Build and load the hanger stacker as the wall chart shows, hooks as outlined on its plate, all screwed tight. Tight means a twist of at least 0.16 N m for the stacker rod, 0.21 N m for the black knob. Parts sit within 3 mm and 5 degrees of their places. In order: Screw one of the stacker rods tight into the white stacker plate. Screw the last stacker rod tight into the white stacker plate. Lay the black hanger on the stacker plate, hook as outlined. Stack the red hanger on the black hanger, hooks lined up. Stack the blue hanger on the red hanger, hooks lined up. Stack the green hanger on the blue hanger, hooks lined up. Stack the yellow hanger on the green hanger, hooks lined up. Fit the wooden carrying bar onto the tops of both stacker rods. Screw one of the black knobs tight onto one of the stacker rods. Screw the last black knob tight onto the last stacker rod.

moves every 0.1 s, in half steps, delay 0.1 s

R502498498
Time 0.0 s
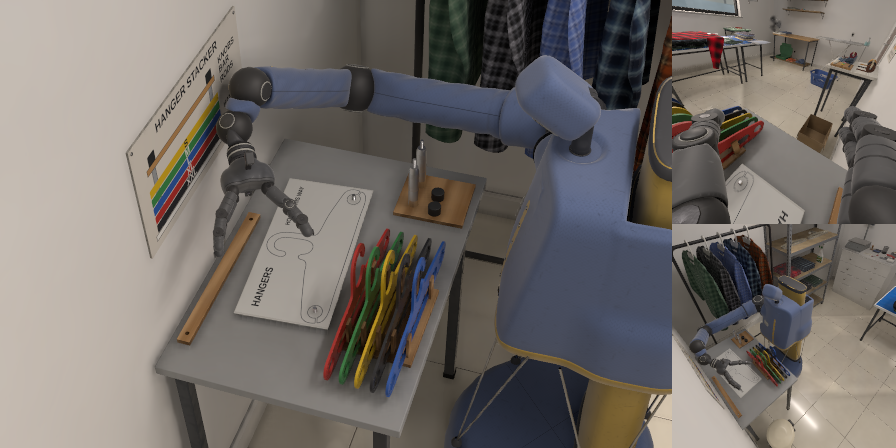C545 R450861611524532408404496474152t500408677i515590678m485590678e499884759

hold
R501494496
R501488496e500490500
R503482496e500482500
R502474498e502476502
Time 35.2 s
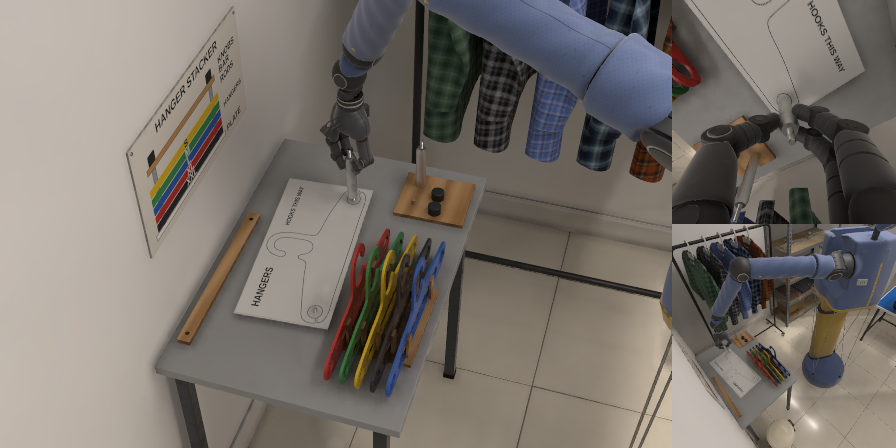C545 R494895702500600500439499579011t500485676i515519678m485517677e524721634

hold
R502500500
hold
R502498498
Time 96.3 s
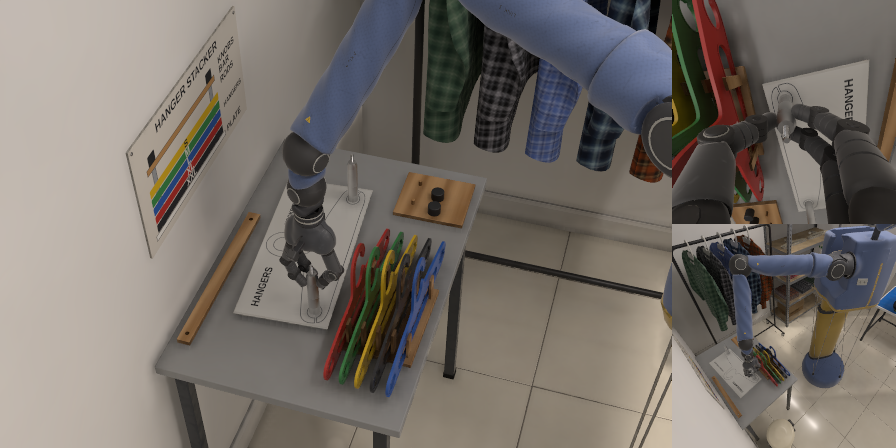C545 R473897615500600501415500553011t500481676i515518677m485511677e532723643

hold
R502496498500500500500
hold
hold
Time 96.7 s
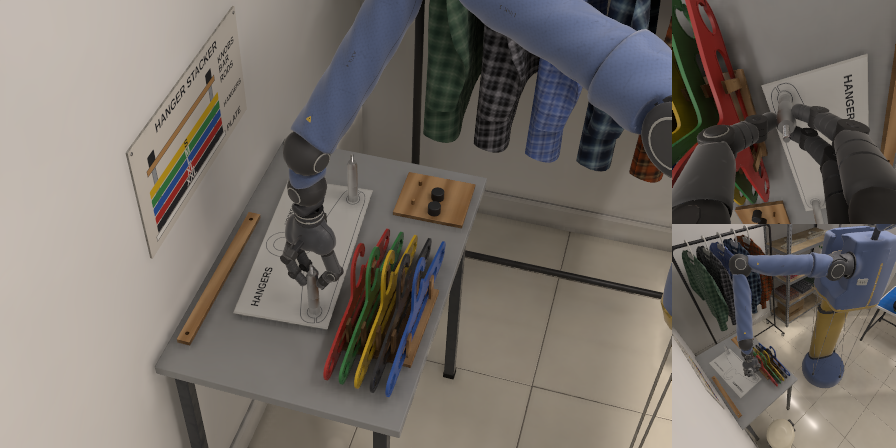C545 R473897615500600501417499556011t500481676i515518677m485511677e532722643

hold
hold
R504496501500500500500
hold
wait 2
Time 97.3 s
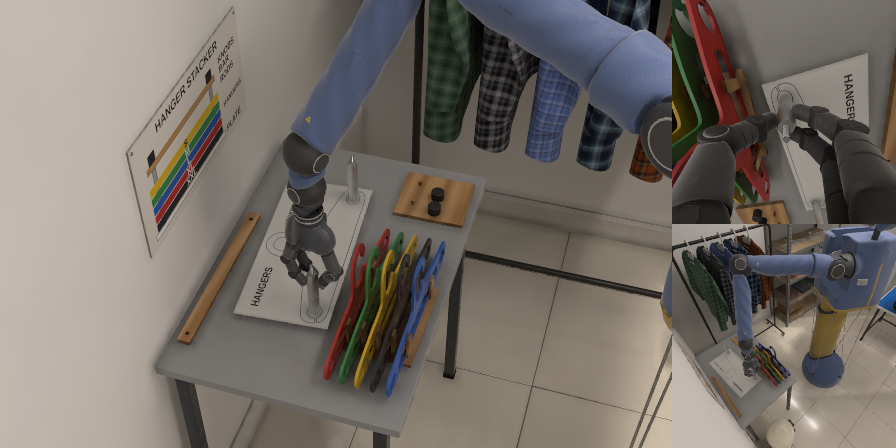C545 R473897615500600501417500556011t500481676i515519677m485511677e532722643

R501498496500498502500t500508497i500491496
R497500492498494502500t500501500i500498500m500499500
R497500492498488500500t500499500i500501500m500501500
R497500493498476500500t500497500i500502500m500503500
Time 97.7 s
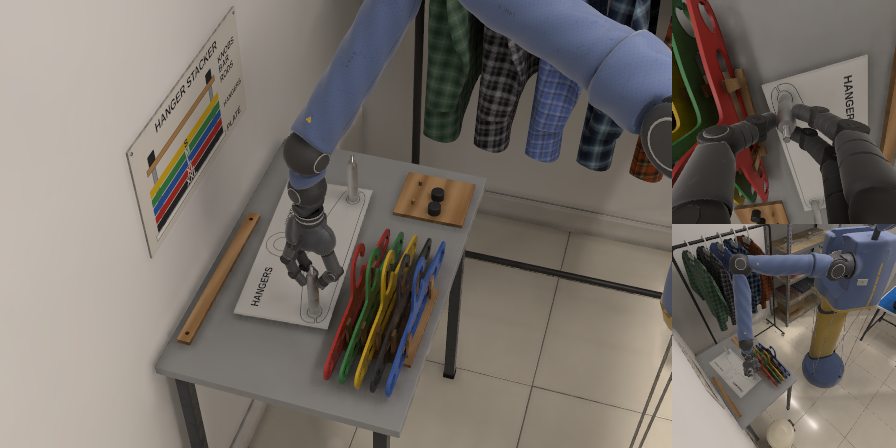C545 R473897615500600501416499554012t500481676i515519677m485511677e532722643

R497500495500446502500t500497500i500503500m500505500
R499500496500416502500t500495500i500506500m500510501
R500498498498402500500t500494500i500505500m500514501
R502496500498400500500t500495500i500502500m500513500
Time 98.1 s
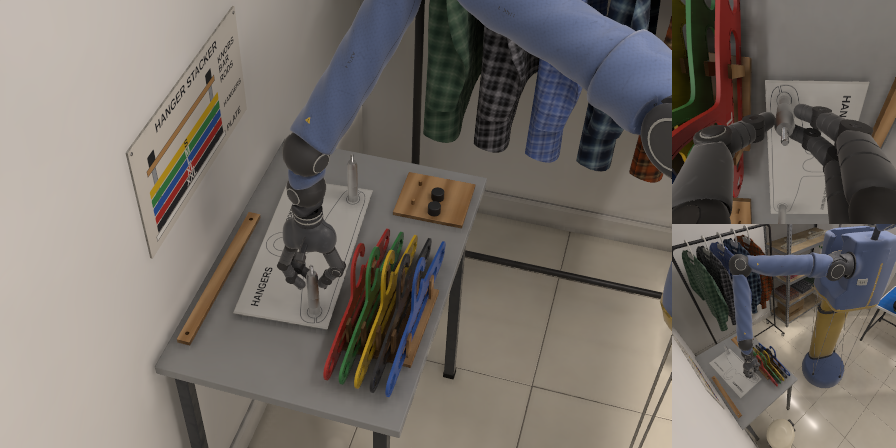C545 R472898614499600500402499520021t500476676i515523677m485516677e532722643

R502494502500402500500t500499500m500506500
R501496504500404500500m500500501
R499496504500404500500i500500501
R500496502500402500500
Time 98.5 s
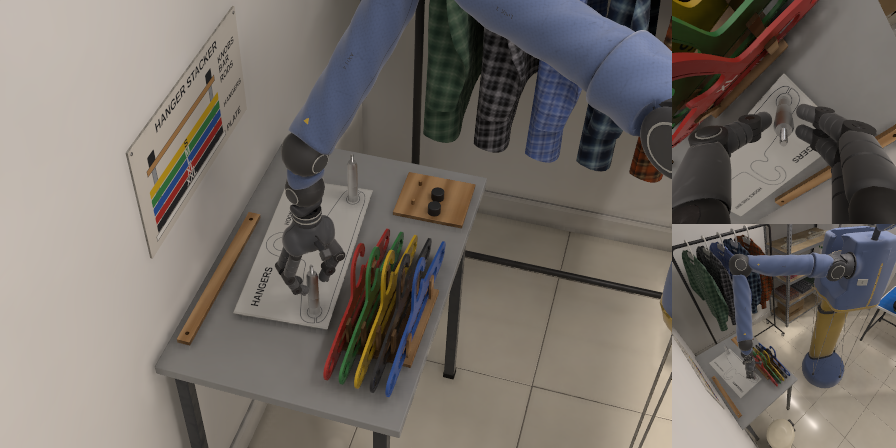C545 R472898615500600500414500449031t500473676i515525677m485527678e531721641

R500496500500402500500m500499500
R500498500498402502500
R500496500498402502500
R502496500500402500500e489504490
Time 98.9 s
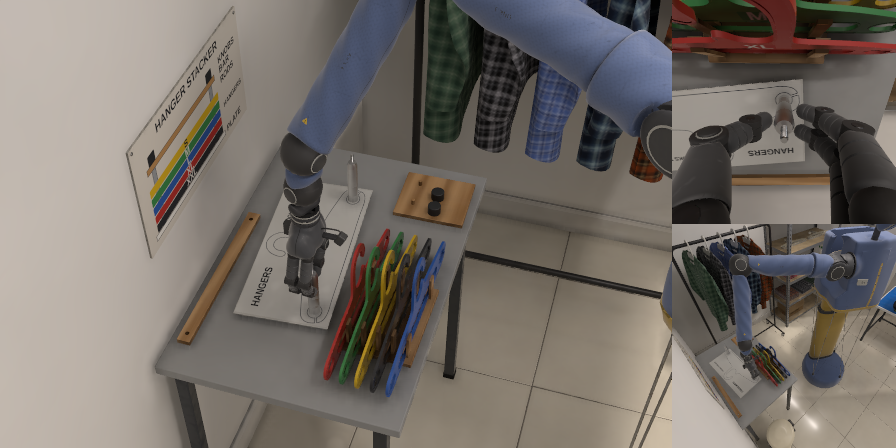C545 R471898615500600499470499405030t500473676i515525678m485525678e530720640

R500496500500404500500
R502496498500404500500
R502496498500402500500
R502496498500402500500
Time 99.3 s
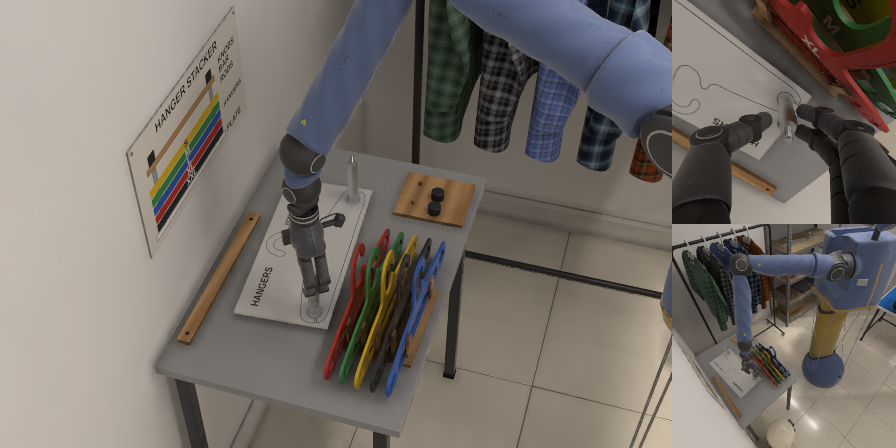C545 R471898615501600499540499408030t500473676i515525678m485525678e527719638

R502496498500402502500
R503496496500402502500e486502486
R502496498500398500500
R502496498500398500500
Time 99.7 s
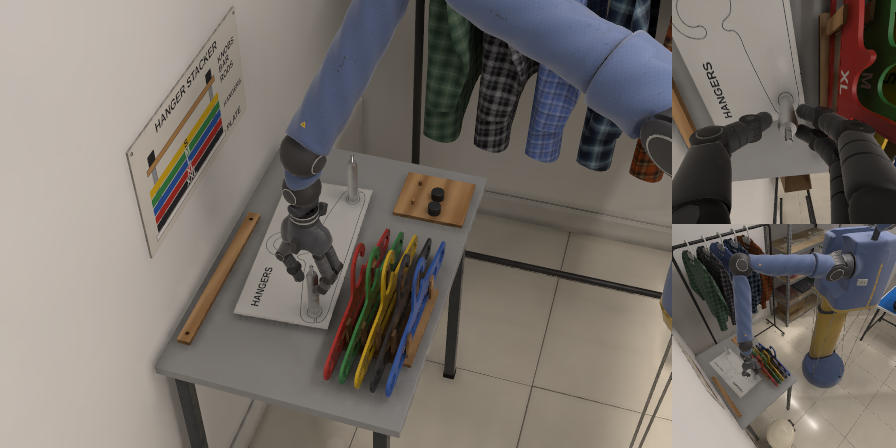C545 R471898614500600500591500459030t500473676i515525678m485525678e525717635

R503496496498398500500
R506496499498398500500e479496477
R504496499500398500500
R504496499500398502500
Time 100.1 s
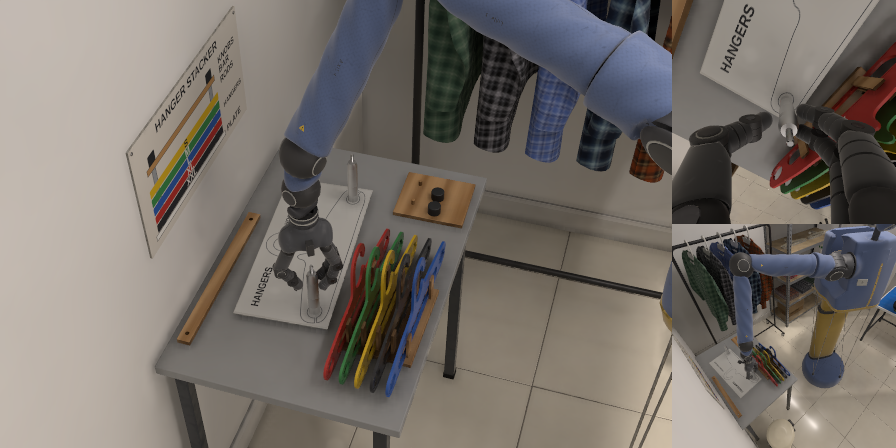C545 R471898614501600500594499534030t500473676i515525678m485525678e521714630

R506496499498396502500
R506494501500394500500e472490459
R506496501500394500500
R506496499500394500500
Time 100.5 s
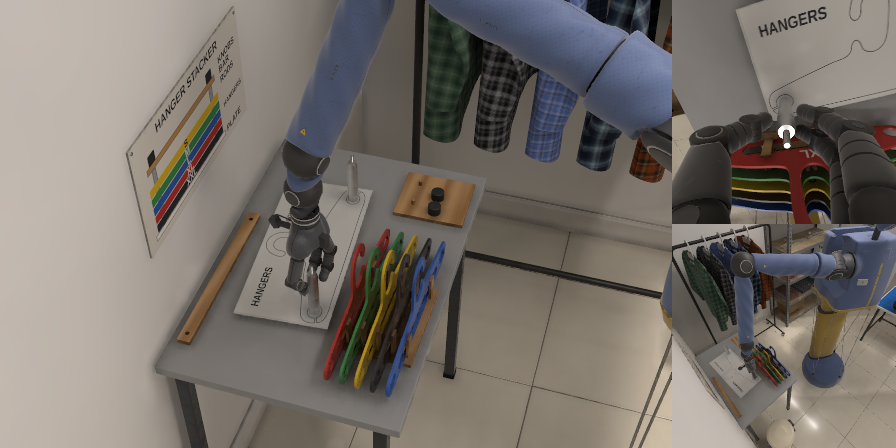C545 R471898614500600501543499590030t500473676i515525678m485525678e516709621

R506494501498390500500e465494446
R506496503498392500500
R504496503500390500500
R504496503500388500500
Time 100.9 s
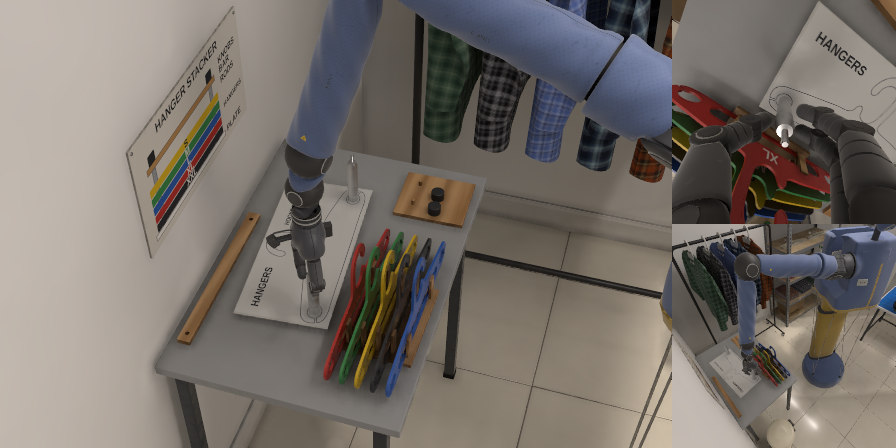C545 R472898614500600501466500594030t500473676i515525678m485525678e509706609

R504494503498422500500
R504496503498466500500
hold
R502496500
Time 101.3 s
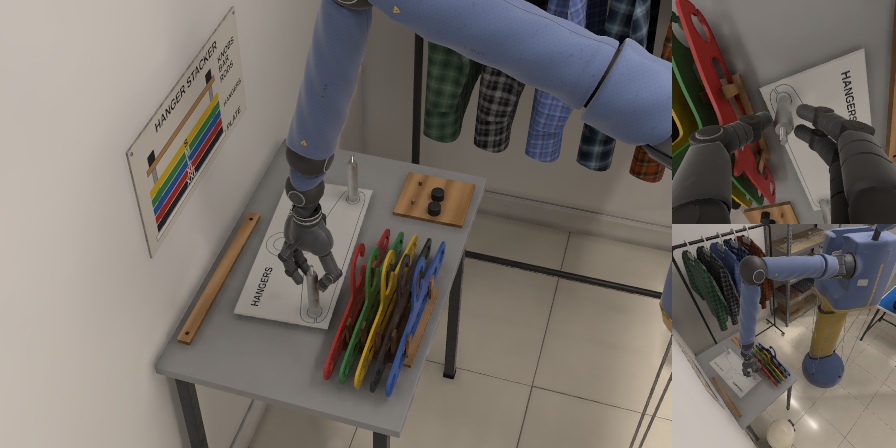C545 R472898614500600500420500561030t500473676i515525678m485525678e504705600

hold
hold
hold
R503496496
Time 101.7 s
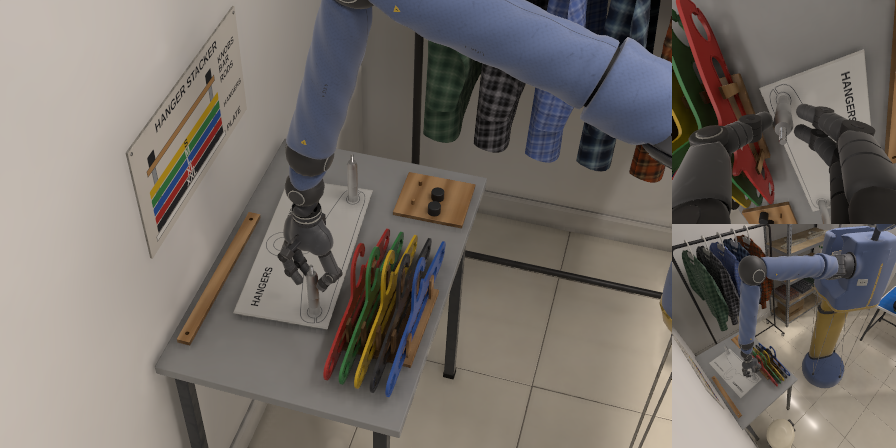C545 R472898614500600500420500561030t500473676i515525678m485525678e504705600

hold
hold
R504496501i500498500m500498500
R504496501500502502500t500504501i500494500m500494500
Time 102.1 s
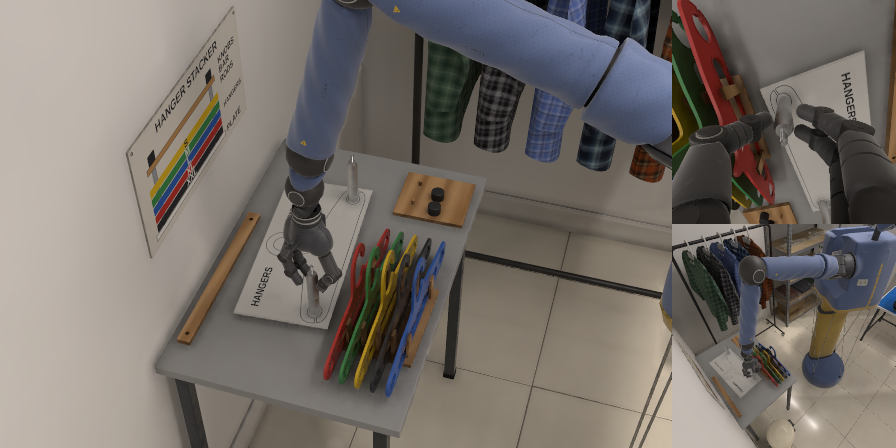C545 R472898614500600500420500561030t500473676i515525678m485525678e504705599

hold
R502496498500502500500t500505500i500494500m500494500
R502496498500504500500t500506500i500494500m500494500
R502496500500506500500t500501500i500494500m500494500
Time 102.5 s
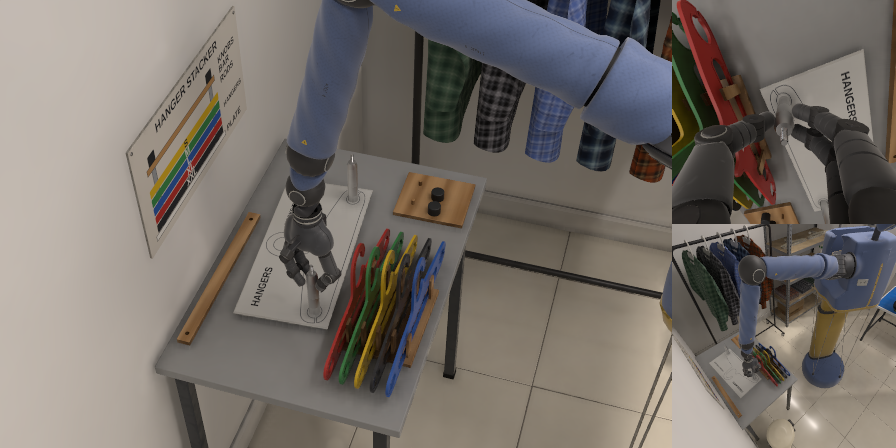C545 R472898614500600500421500562019t500477677i515519678m485519678e504705600

R502496500502516500500i500494500m500494500
R502498500502532500500t500503499i500499499m500498499e504516517
R502498498500564500500t500510497i500497498m500496498
R503498496500592500500t500516495i500493497m500491496
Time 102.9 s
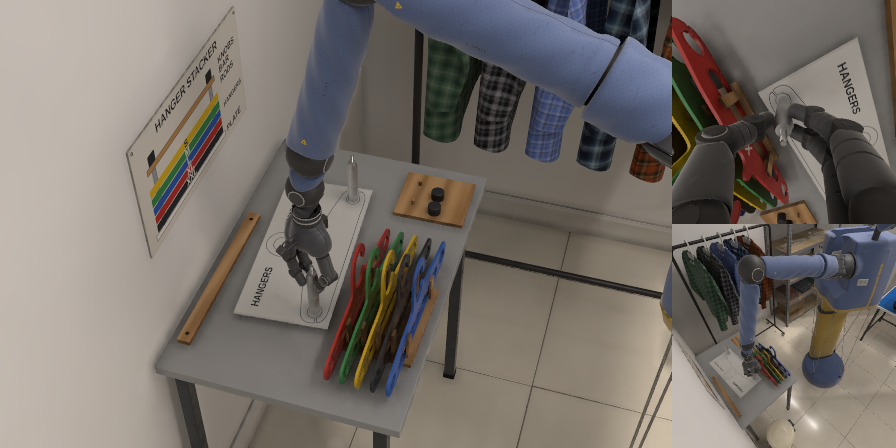C545 R472898614500600501434499576016t500477677i515515678m485516679e505705602

R502496498500606502500t500519493i500489496m500487495
R500496498500612502500t500517493
R498498498500610500500i500489495m500486494
R499498496502608500500e529532553
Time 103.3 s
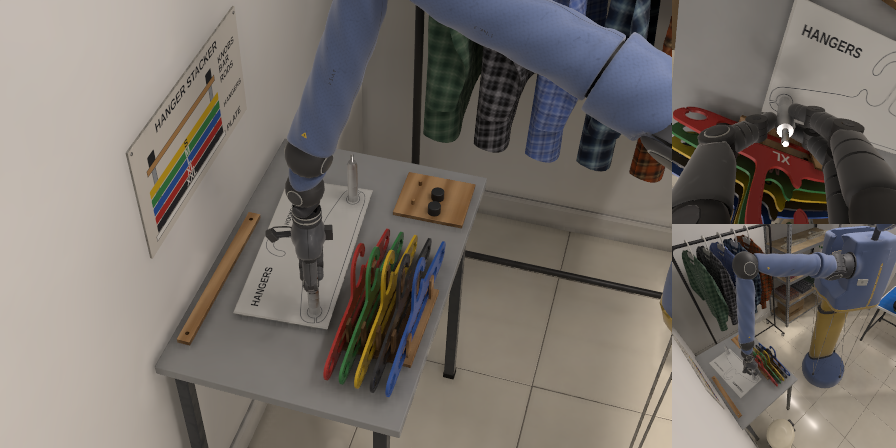C545 R472898614500600500507500600013t500480677i515514678m485516679e512707615

R499496496502606500500i500489496
R499496496500606500500
R498496498500606500500
R498496498500608500500
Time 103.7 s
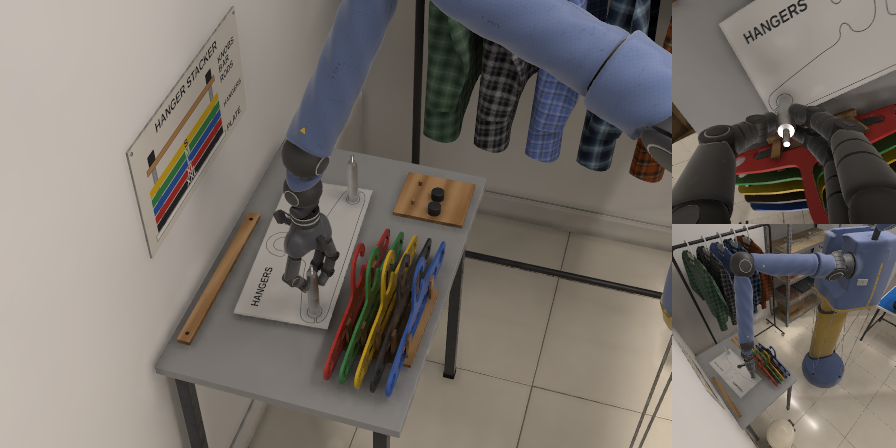C545 R472898614501600501576499565012t500481676i515515678m485517678e518711625

R498496498500604502500
R498498498500602502500
R498498498500602500500
R498498498500602500500
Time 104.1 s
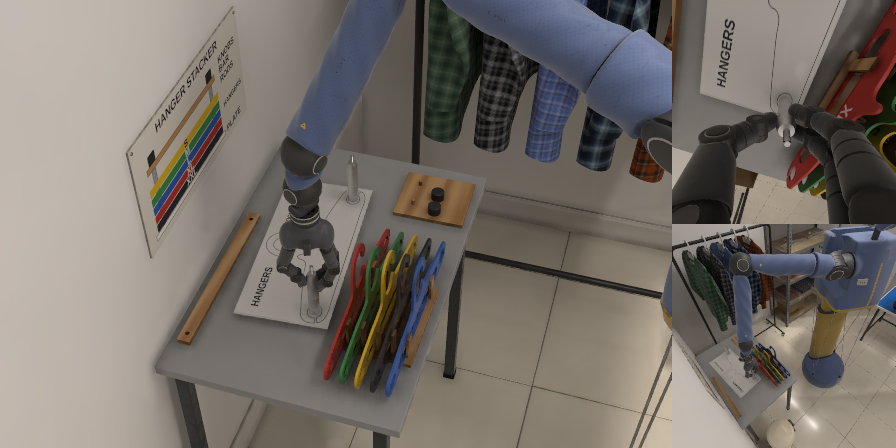C545 R472898614501600500600499493012t500481676i515515678m485517678e523715633

R498498498502602502500
R498498498502602502500
R498498498500602502500
R498498498500600502500
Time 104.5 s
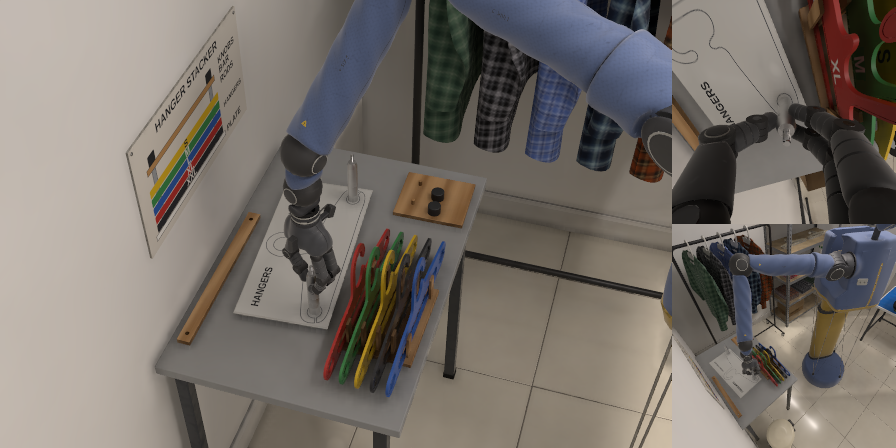C545 R472898615501600500568499426012t500481676i515515678m485516678e527718637

R498498498500598500500
R496498497500598500500
R498498498502598502500
R498498498502598502500
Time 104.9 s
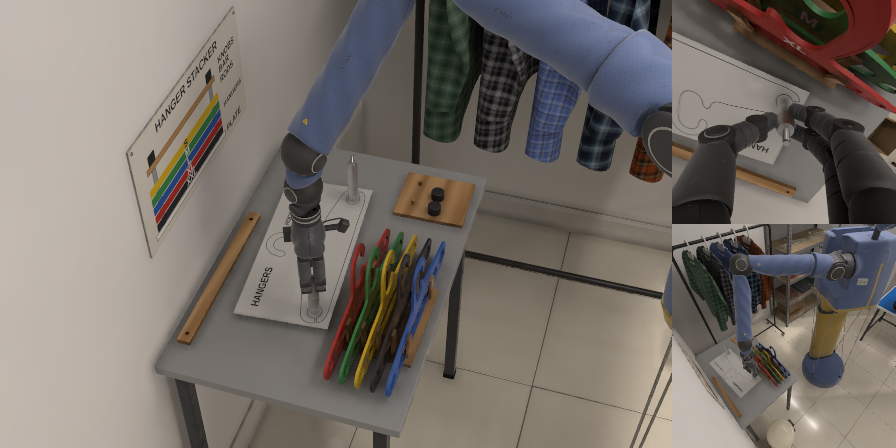C545 R472898615501600499501499400012t500481676i515514678m485516678e529720639

R498498498500598502500
R498498498500598500500
R498498500502598500500
R500498498502598502500
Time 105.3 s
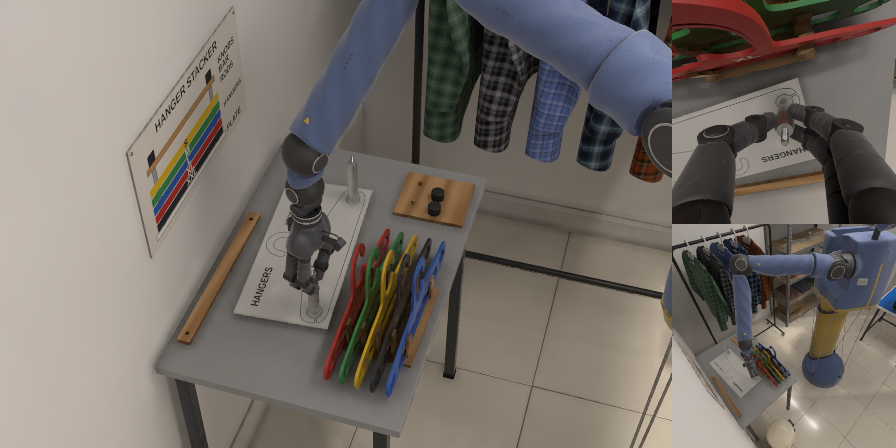C545 R472898614501600499434500425012t500480677i515513678m485515678e530721641

R500498498500596502500
R500498498500596500500
R500498498500598500500
R500498498500596502500
